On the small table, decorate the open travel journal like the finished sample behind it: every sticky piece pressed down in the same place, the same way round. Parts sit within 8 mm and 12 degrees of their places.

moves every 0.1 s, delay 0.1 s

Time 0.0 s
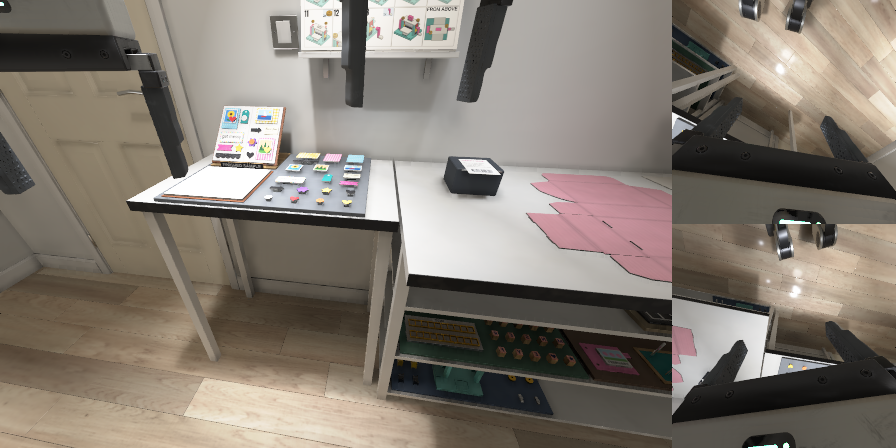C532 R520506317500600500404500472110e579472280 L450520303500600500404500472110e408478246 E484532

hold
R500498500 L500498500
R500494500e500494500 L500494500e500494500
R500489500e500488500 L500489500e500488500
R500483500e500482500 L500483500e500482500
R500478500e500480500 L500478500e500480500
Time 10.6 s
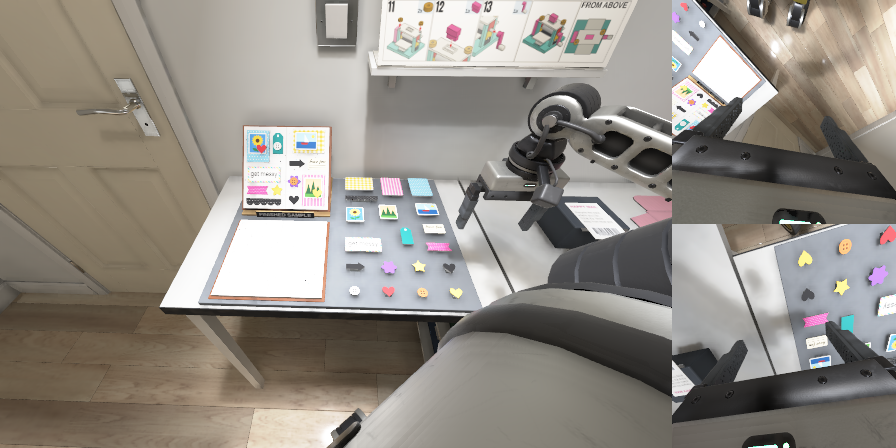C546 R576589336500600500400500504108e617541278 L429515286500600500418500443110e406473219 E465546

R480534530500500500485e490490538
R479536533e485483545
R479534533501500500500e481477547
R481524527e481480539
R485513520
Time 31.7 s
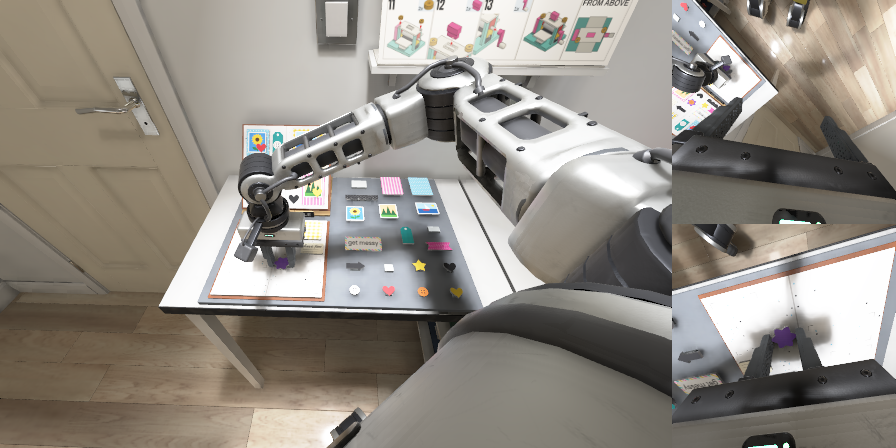C546 R473611330500600500400500504033e540531338 L429514286500600500418500443110e407472219 E465546

R501505500
R500503500500500500510
R500501500500500500507
hold
R500500500
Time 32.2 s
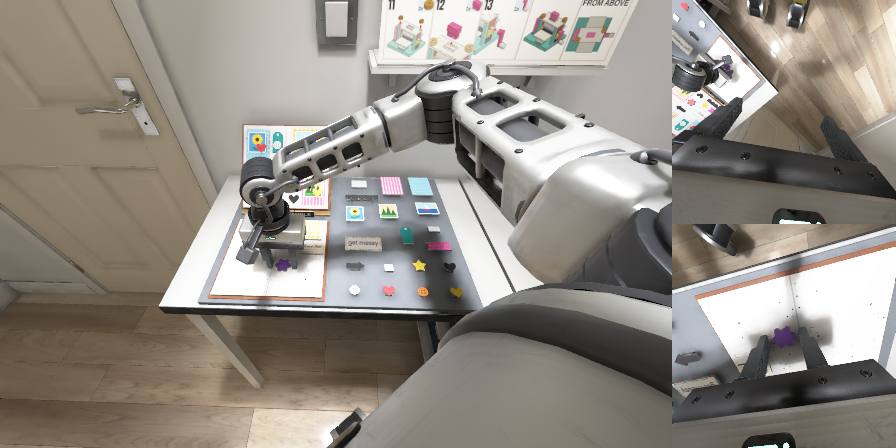C546 R473613330500600500400500504040e540531338 L429514286500600500418500443110e407472219 E465546

R500499500
R500496500
R500493500
R500495500
R500498500e499495500
hold
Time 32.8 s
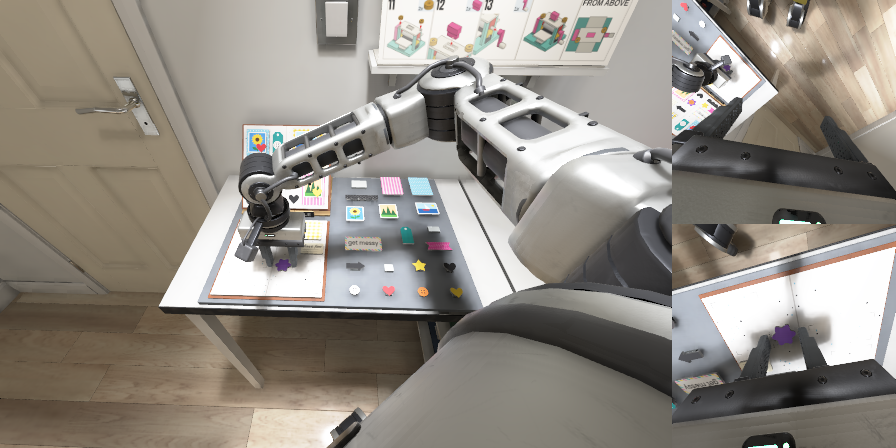C546 R473611330500600500400500504040e541530338 L429514286500600500418500443110e407472219 E465546

R499500500500500500460
hold
hold
hold
R500502500
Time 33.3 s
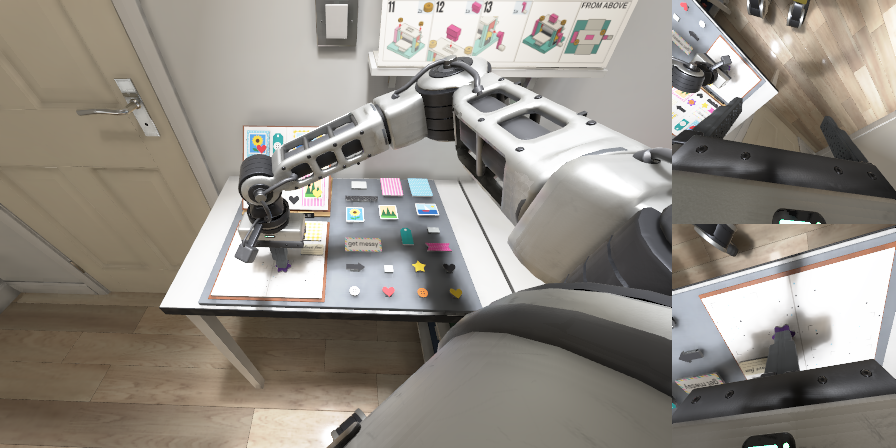C546 R473612330500600500400500504000e540530338 L429515286500600500418500443110e406473219 E465546

R500507500
R501508500
R501505500
hold
hold
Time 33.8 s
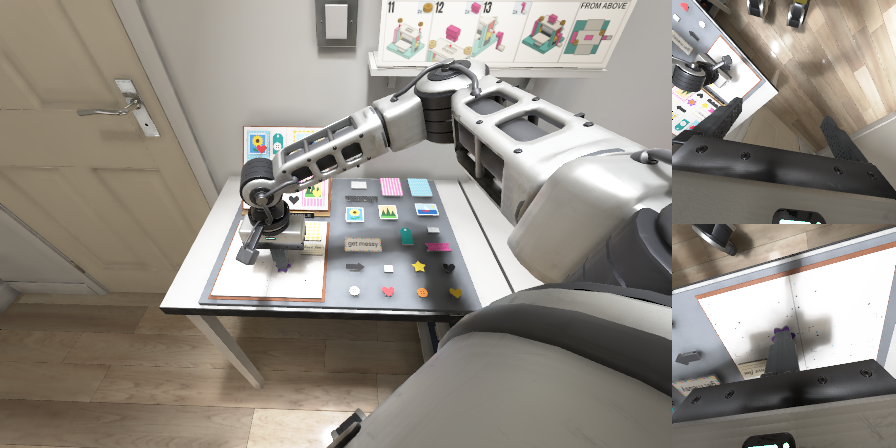C546 R473613331500600500400500504000e540531338 L429515286500600500418500443110e406473219 E465546

R501499500
R502494501500500500511
R511489508
R521488515500500500519
R533492524
R541498528500500500510
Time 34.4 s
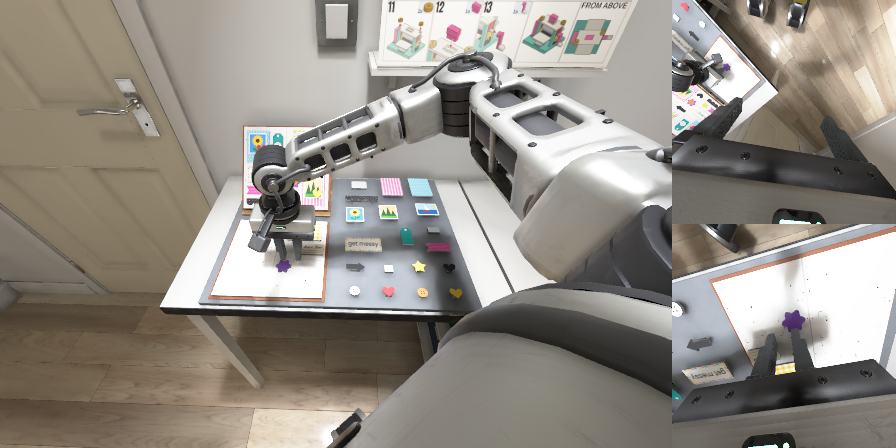C546 R479609335500600500400500504021e545529338 L429515286500600500418500443110e406473219 E465546

R545500531
R544500531500500500510
R544500531
R544500532500500499510
R543500533e528497491
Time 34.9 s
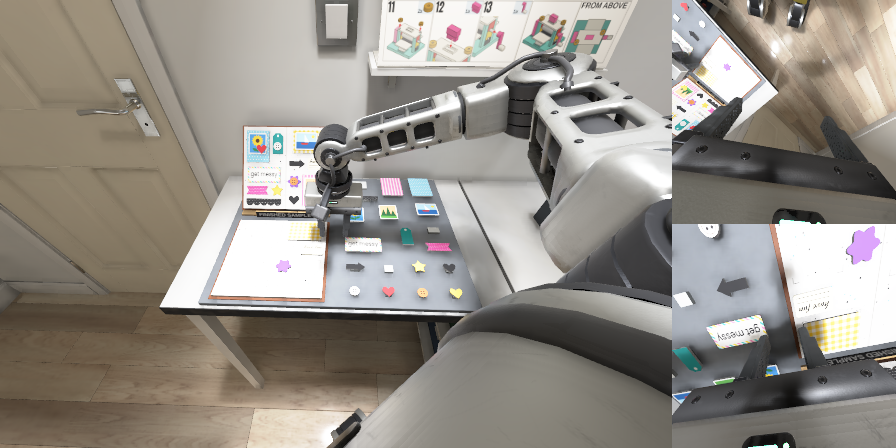C546 R503609351500600500400500504050e567528335 L429515286500600500418500443110e406473219 E465546

R541500535500500500510e522497492
R538500538
R536500540500500500510
R534502541
R533503542
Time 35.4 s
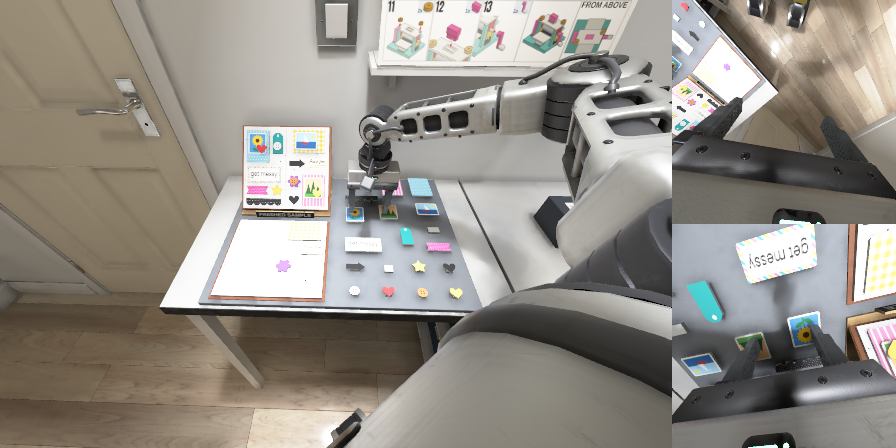C546 R524608371500600500400500504071e578528330 L429515286500600500418500443110e406473219 E465546

R533502542
R532501541
R527504535
R520507527
R511505515
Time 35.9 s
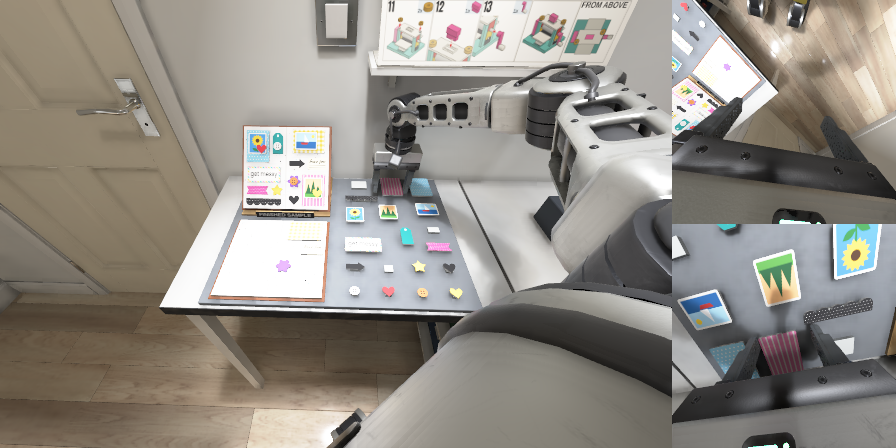C546 R540610391500600499400500504071e575531332 L429515286500600500418500443110e407473219 E465546

R504502505
hold
R500500500
hold
R501504501
R501508501
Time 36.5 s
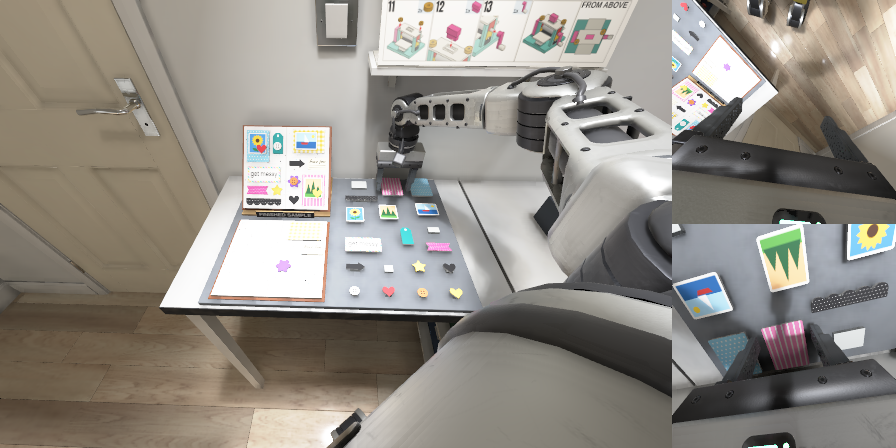C546 R542611393500600500400500504071e573532333 L429515286500600500418500443110e407473219 E465546

R500507500
R500503500
hold
R500500500500500500482
hold
hold
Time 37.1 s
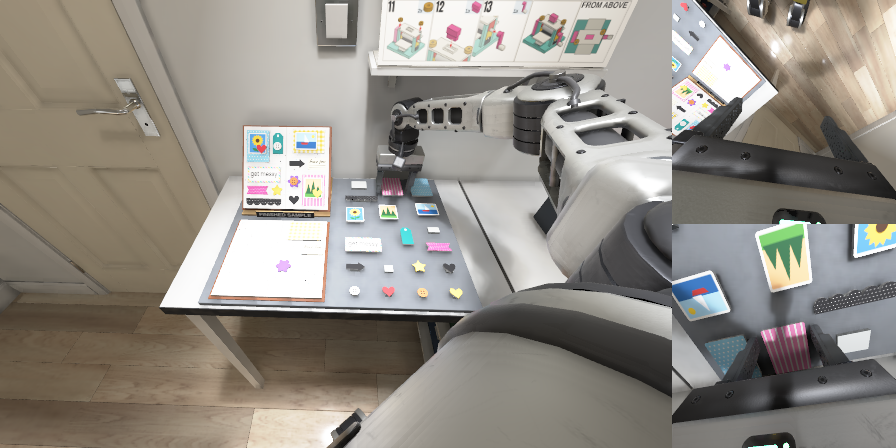C546 R542614394500600500400500504071e572533333 L429515286500600500418500443110e407473219 E465546

hold
hold
R500500500500500500494
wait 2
R500495500
R499490499
R493489489
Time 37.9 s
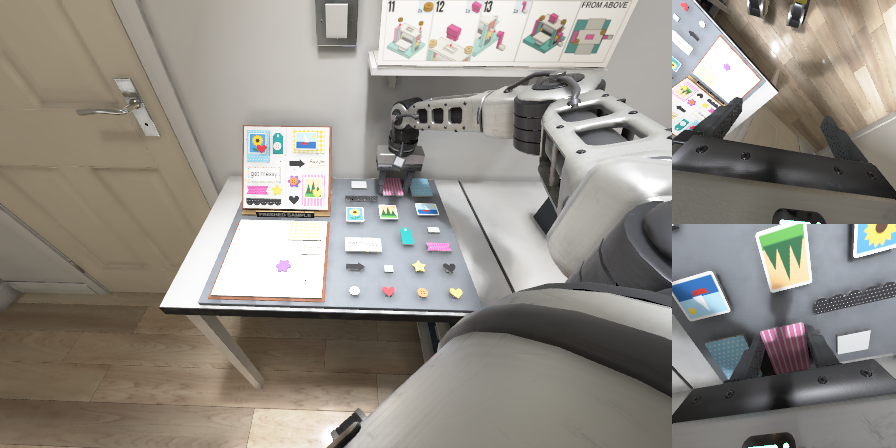C546 R542613393500600500400500504057e573533333 L429515286500600500418500443110e407473219 E465546

R486491477e513489496
R479495466
R474498458
R472499453
R471498453
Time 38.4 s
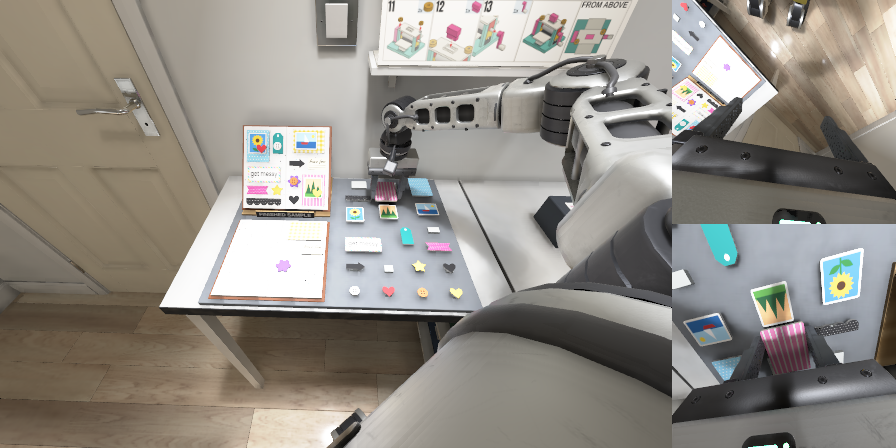C546 R534609380500600500400500504057e579529330 L429515286500600500418500443110e407473219 E465546

R471498453
R471499454
R471500454e494498504
R470501454e489497507
R468500456e483498508
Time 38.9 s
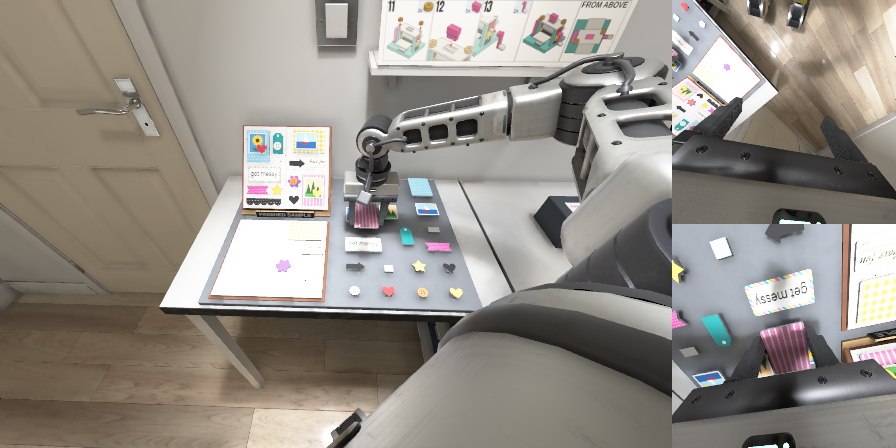C546 R518609356500600500400500504057e581528329 L429515286500600500418500443110e407473219 E465546

R466500458e477500510
R464500459e471500513
R463500460
R462500461
R463501463
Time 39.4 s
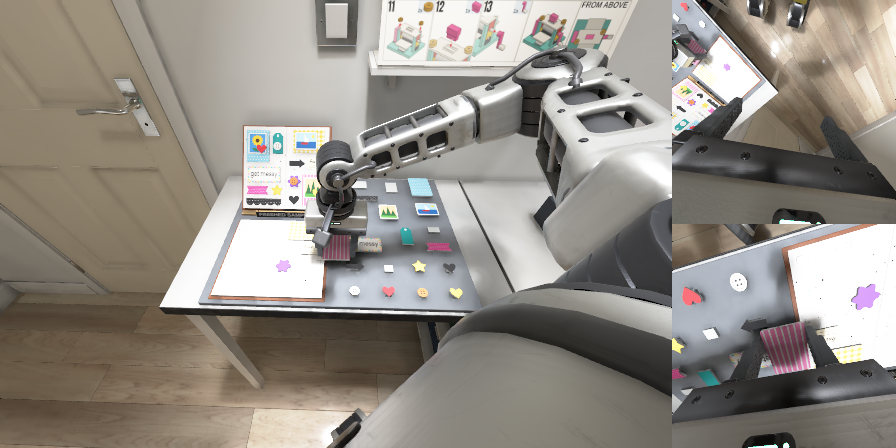C546 R500609333500600500400500504057e567528335 L429515286500600500418500443110e407473219 E465546

R469506468
R476509476
R487508486
hold
hold
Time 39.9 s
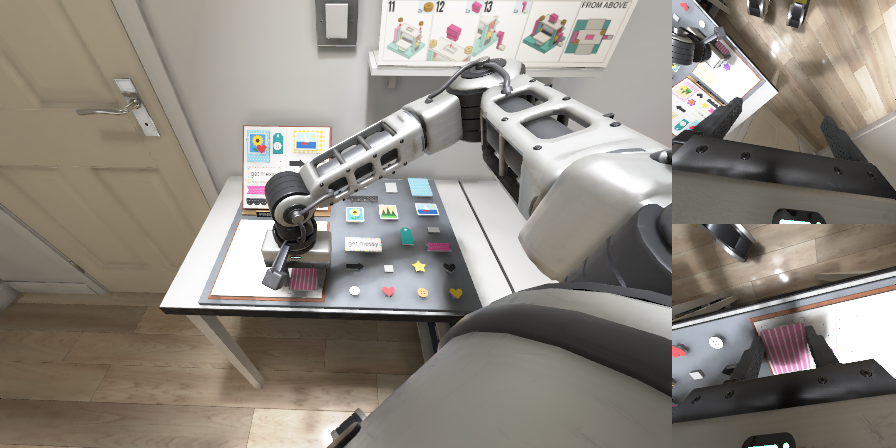C546 R485611318500600500400500504057e550531338 L429515286500600500418500443110e407473219 E465546

hold
R500502501
R500505501
R500505500
R500503500500500500510
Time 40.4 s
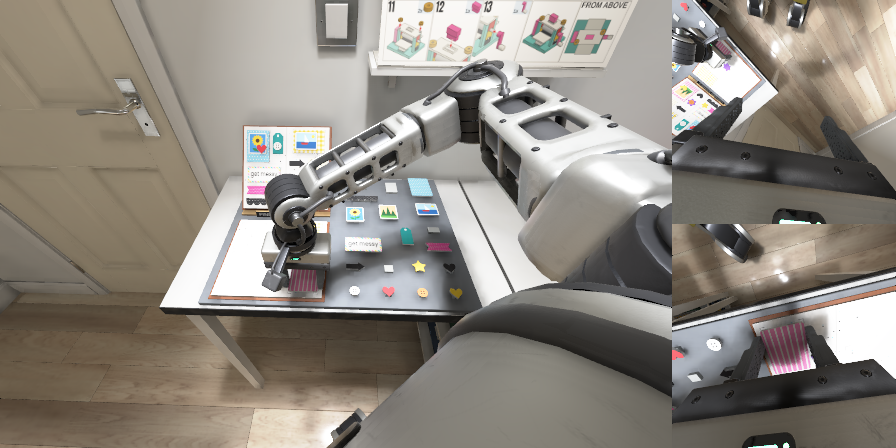C546 R485612319500600500400500504057e550532338 L429515286500600500418500443110e407473219 E465546

R500501500500500500506
hold
hold
R500499500
R500496500
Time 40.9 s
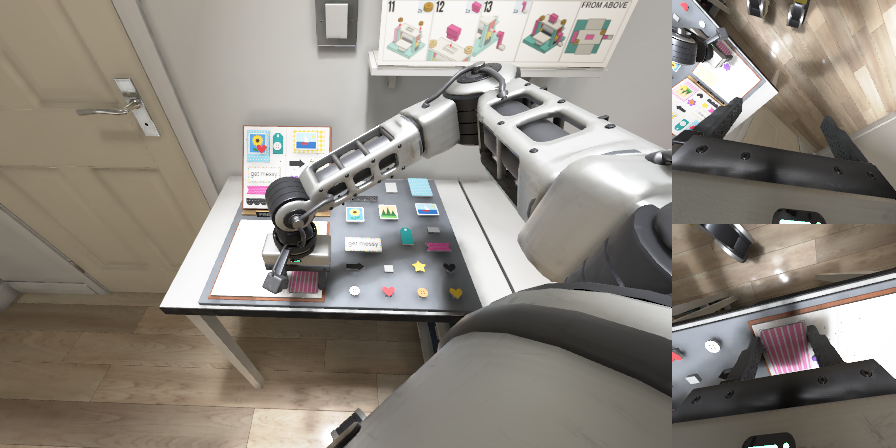C546 R485613319500600500400500504063e550532338 L429515286500600500418500443110e407473219 E465546

R500494502
R500495511
R501498520
R501500516
R500500506
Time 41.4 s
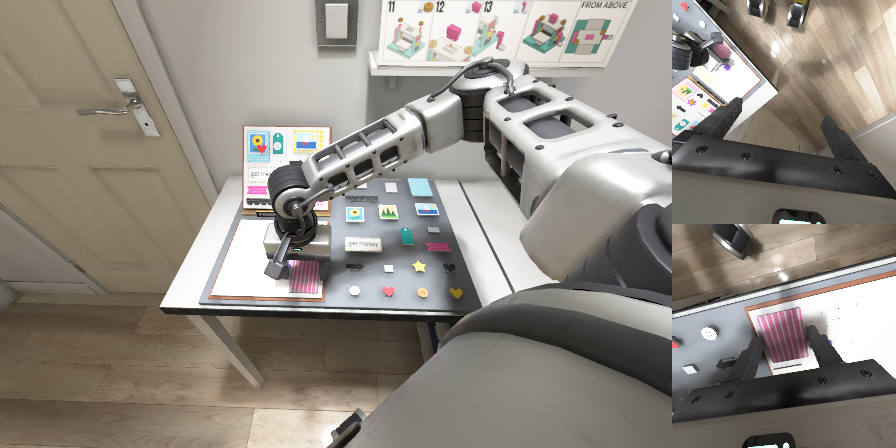C546 R486611324500600500400500504063e552531338 L429515286500600500418500443110e407473219 E465546

hold
R500500500500500500461
hold
hold
hold
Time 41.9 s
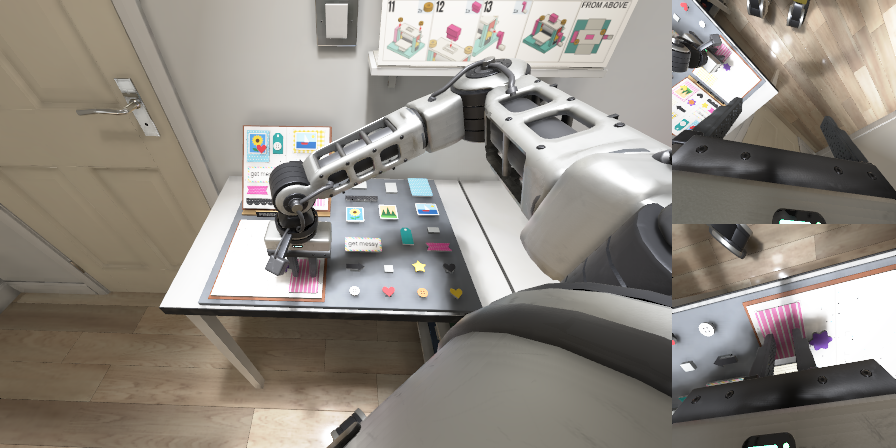C546 R486611324500600500400500504024e552531338 L429515286500600500418500443110e407473219 E465546

hold
R500505500
R500509500
R500507500
hold
hold
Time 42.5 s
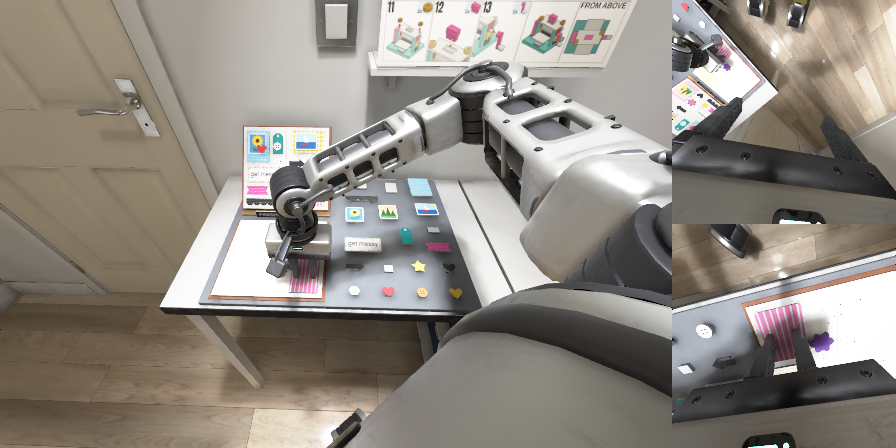C546 R486613325500600500400500504024e552532338 L429515286500600500418500443110e406473219 E465546

R500500500
R502494499500500500503
R512489498500500500503e511491499
R526488496
R541493493
R550498492500500500504
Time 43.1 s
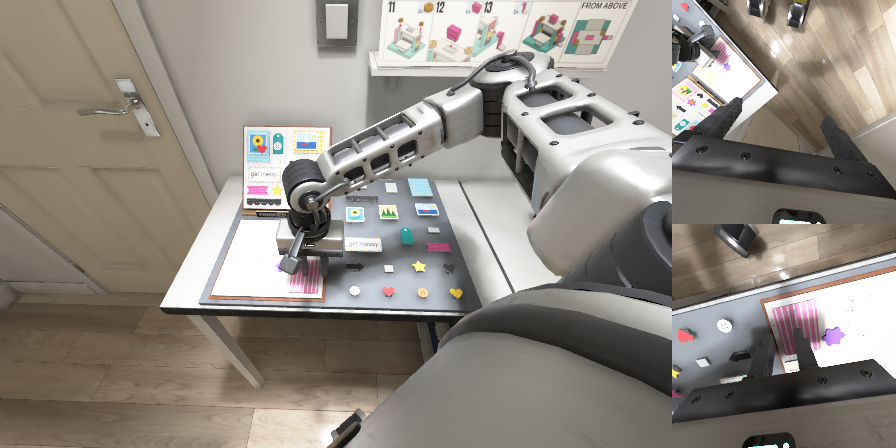C546 R493609323500600500400500504027e557529337 L429515286500600500418500443110e407473219 E465546

R553499491
R554500491
R554500491
R554500491
R554500490
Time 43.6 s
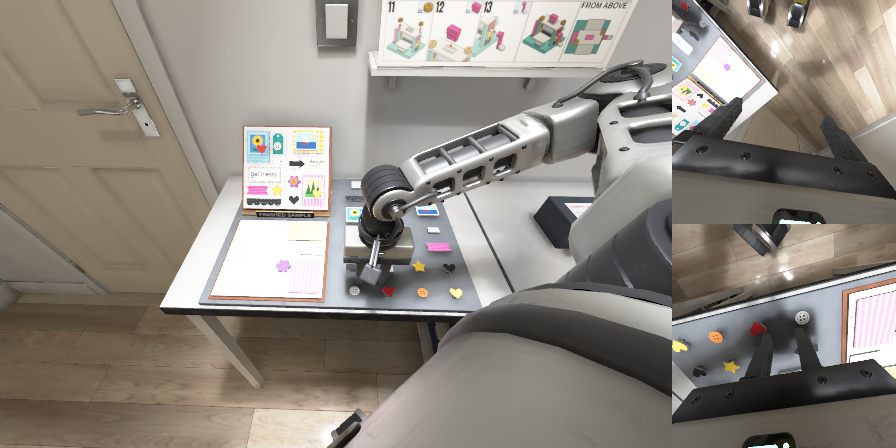C546 R522609318499600500400499504031e586529326 L429515286500600500418500443110e406473219 E465546

R552501491
R545506493500500499500
R534509495
R519507497
hold
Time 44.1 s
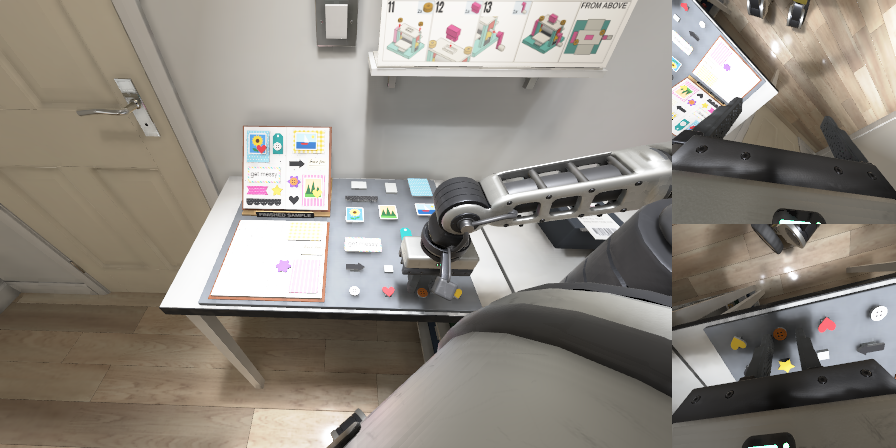C546 R544611314500600500400500504031e609530302 L429515286500600500418500443110e406473219 E465546

R501501500
hold
hold
R500504500
R500508501
R499507501
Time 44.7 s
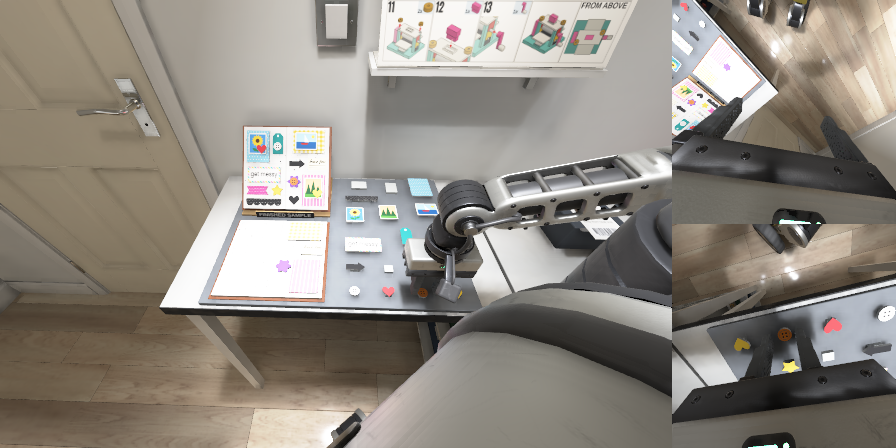C546 R545612314500600500400500504031e610530300 L429515286500600500418500443110e406473219 E465546

R499503500
hold
hold
R500500500500500500484
hold
